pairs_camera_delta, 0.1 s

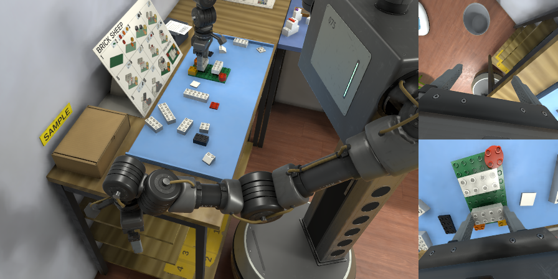R -27 -318 1455, -4 66 75, -30 71 -64, 62. L -183 220 890, -3 67 74, -18 -74 65, 110. Base. Camera 927, 3 -67 -75

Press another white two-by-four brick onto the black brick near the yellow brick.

R: position x=+2 y=+1 z=-1 rotation rx=-0.5 ry=+0.2 rz=-0.2 grip=+12 | L: position x=+0 y=+0 z=+0
